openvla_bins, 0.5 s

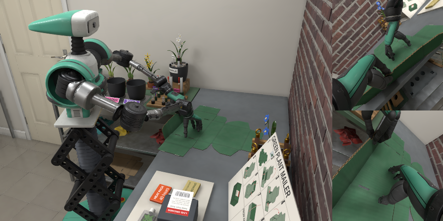R 129 116 1489, 0 93 38, 55 -31 77, 94, tips 15 3 125, 23 112 122, 5 114 123, -13 94 124, -30 93 108. L 81 19 1595, 22 93 31, -77 -3 64, 0, tips 16 -36 123, 21 -48 125, 6 -47 123, -13 -47 122, -28 -48 110. Base. Camera 1650, -4 -89 -45

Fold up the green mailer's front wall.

128 128 128 128 128 128 109 136 176 106 128 135 124 128 142 120 128 116 127 132 105 130 128 128 128 128 128 128 0 128 128 128 128 128 128 128 128 128 128 128 128 128 128 128 128 128 128
